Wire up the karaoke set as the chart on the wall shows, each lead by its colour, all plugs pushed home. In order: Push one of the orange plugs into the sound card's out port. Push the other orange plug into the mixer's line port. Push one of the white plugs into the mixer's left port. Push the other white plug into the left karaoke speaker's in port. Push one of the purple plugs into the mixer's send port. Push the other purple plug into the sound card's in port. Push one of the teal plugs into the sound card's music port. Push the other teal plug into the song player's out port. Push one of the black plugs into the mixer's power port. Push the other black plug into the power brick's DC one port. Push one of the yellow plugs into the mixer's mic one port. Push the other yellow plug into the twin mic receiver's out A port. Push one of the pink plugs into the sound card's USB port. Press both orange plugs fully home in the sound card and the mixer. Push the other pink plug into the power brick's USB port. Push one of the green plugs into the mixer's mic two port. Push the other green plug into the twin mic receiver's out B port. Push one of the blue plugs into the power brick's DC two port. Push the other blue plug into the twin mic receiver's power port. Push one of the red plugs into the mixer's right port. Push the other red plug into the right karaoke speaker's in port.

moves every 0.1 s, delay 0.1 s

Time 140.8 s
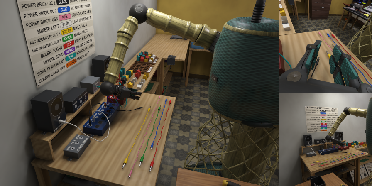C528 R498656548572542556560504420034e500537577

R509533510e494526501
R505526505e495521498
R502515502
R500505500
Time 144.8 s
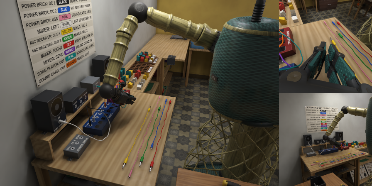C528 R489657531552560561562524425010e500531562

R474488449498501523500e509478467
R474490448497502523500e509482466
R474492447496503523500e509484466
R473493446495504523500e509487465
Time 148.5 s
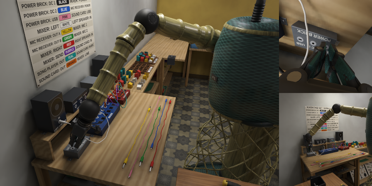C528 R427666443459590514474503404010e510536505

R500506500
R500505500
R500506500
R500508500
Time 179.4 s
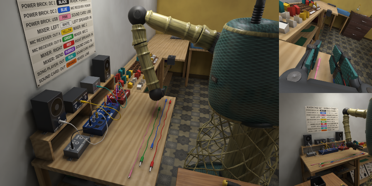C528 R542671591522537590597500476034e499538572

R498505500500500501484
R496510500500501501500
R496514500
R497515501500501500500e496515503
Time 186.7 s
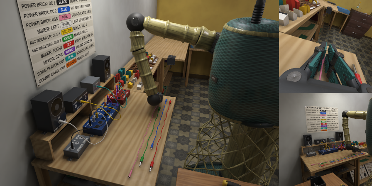C528 R540681591523537590597500475007e497547570

hold
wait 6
R501500500500500500506
hold
R500500500
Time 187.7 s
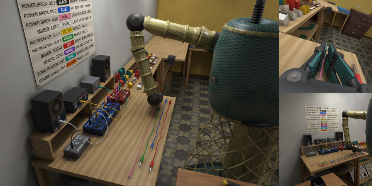C528 R540681591523537590597501475007e497547570

hold
hold
hold
R500500500500500500493
R500500500500500500493
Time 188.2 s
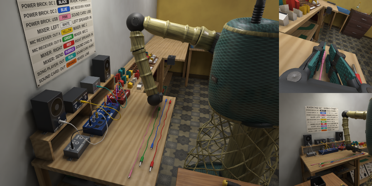C528 R540681591523537590597500475013e497547570

R500500500500500500487
hold
hold
hold
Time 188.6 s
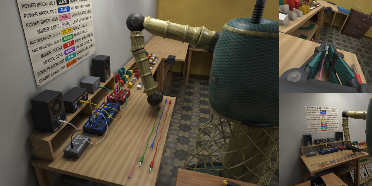C528 R540681591523537590597500475007e497547570

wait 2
R499487499500501501500
R497474498500502503500e508472507
R491465496501506512500e513461509
R485463494503511520500e516455508
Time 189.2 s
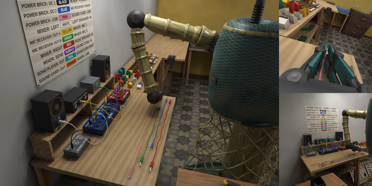C528 R539676591524538589596502473007e498541572

R478466491504515525500e517456506
R475472489505517528500e516462506
R474478489504519529500e515468505
R473482489503519530500e515471504
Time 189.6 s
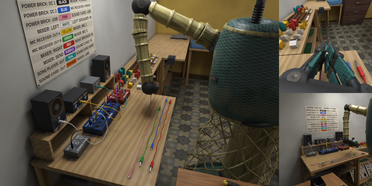C528 R532663588526543587586531459007e505523575

R472485488503519529500e514475503
R471487487503520528500e513478503
R471489488503522528500e511481503
R471491488502522528500e511481503
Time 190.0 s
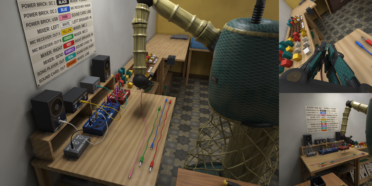C528 R520655582530552580549564440007e511512577

R470492488502522528500e510484502
R471493488502523526500
R471494488501524526500
R470496488501524526500e508488501
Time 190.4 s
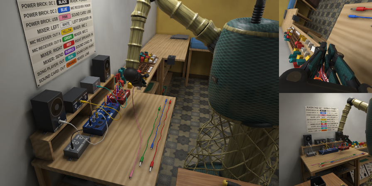C528 R506651576532564570491575435007e515505578

R469496489501524525500e507491501
R469497490501525525500e506492500
R469498490500526524500
R468498490500527524500
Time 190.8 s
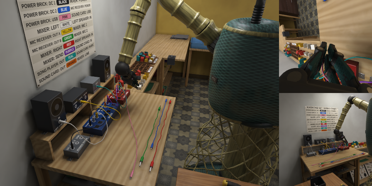C528 R493649571530575559442563448007e518501577

R467498492500527523500e503494497
R467498494500527522500e502495498
R466499496499528522500e502496497
R466500497499529522500e501498494
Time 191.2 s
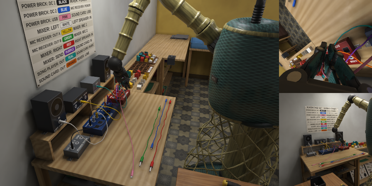C528 R479649568525585547410538480007e519499576

R466501500499529520500e500500495
R467503503499527518500e497503496
R468510508500521514500e493509498
R472516510500514510500
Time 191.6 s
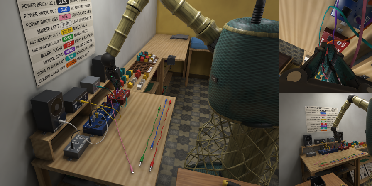C528 R464649567517592537403509521007e519499574

R483519510
R494518509500501502500
R499511506
hold
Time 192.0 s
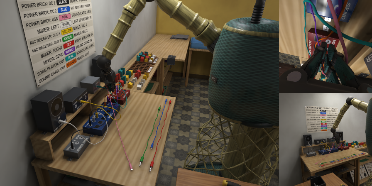C528 R456657571513593534406501533007e514505573

R501500500
R501500499
hold
hold
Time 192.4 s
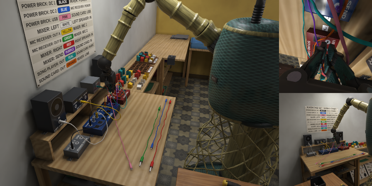C528 R456658572513593534406500533007e514506573

hold
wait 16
R499505500
R498512500e494510501
R497517500e492513500
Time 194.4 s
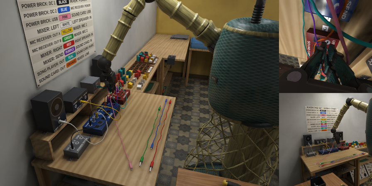C528 R455658572513593534406501533007e514506573

R497518500e492513498
R499516500e493511497
R500513500e495509497
R500509500e496506498
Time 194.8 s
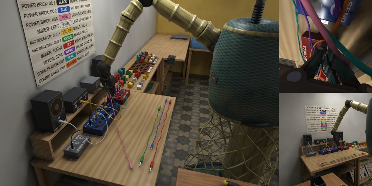C528 R454665572513593534406501533007e510512572

R500505499e498504499
R500503499e499502499
R501504499e498503499
R501505500e498503500
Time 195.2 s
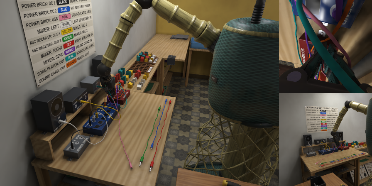C528 R454669572513593535406500533007e509514571

R501506500e498504501
R501506500e499504502
R501506500e499503503
Re499503503
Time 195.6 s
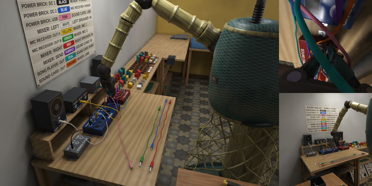C528 R454669572513593535406500533007e509514570

hold
hold
R501507501
R501508501
R501510501
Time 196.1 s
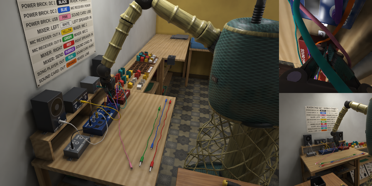C528 R454669572513593535406500533007e508515570

R501511501
hold
R501511501
hold
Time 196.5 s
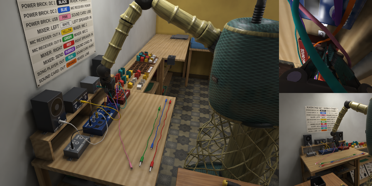C528 R454669572513592537406500533006e508515569

hold
R502508501498497501500
R503506501498494501500
R503505501497493500500
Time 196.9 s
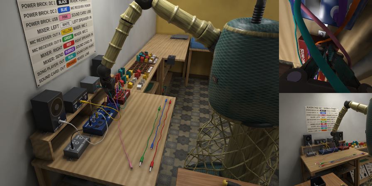C528 R454669572512592537405500531006e508515569

R503505501498494499500
R502505501499496500500
hold
hold
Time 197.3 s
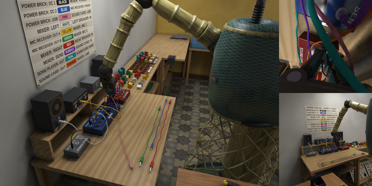C528 R455670571508593537403500522006e509513569

R501504501499503499500
R500504501499506500500e498506509
R500504501499508500500e498506509
R500504501499507500500
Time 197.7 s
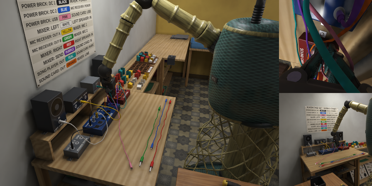C528 R454670571510593536404500526006e509514569

R500504501499507500500
R499504501499508500500
R499504501499508500500
R500504501499507501500
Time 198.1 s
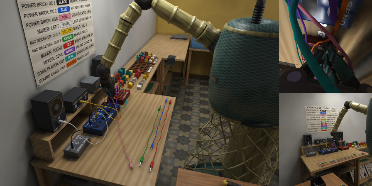C528 R454670572515593534407501538007e508515571

R500504501
hold
hold
hold
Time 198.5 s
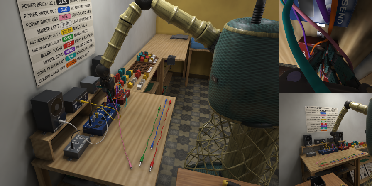C528 R454670572515593534409500542007e508516571

R501504501499498500500
R502504500499495500500
R502504500500494500500
R502504500500493500500
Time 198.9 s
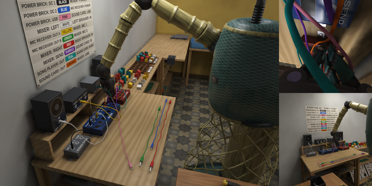C528 R454670572514593534408500539007e508515571

R502504500499493500500e500500504
R502504500499493500500
R502504501499493500500
R502504500499493500500
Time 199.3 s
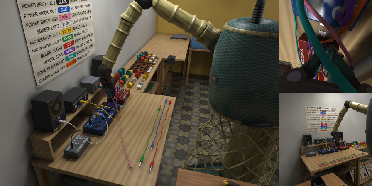C528 R454670572510593536404500528007e509514570

R502504500499492500500
R502504500499492500500
R502503501499493499500
R502503501499493499500
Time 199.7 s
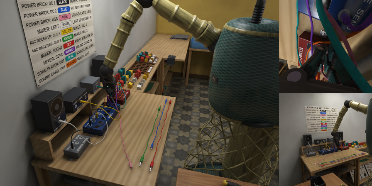C528 R455670571506593537402500517007e509513569

hold
hold
hold
R501505501500501500500
R501506501500502500500
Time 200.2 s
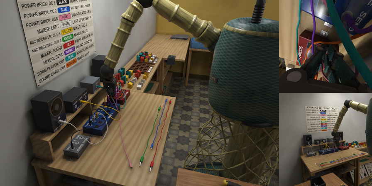C528 R455670571505593537401500513007e509512569

R501507501
R501507501
R501507501e498505506
R501508501
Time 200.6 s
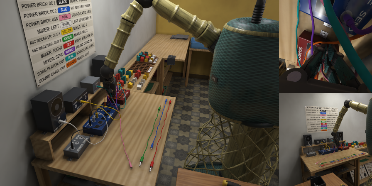C528 R455670571505593537401500515007e509513568

hold
hold
R501503501
R501499501
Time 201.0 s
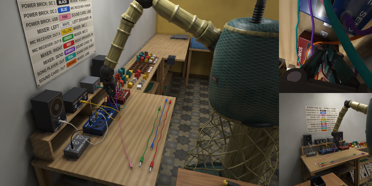C528 R455670571505593537401500515007e509513568

R501498501
hold
hold
R501499499500500500500
hold
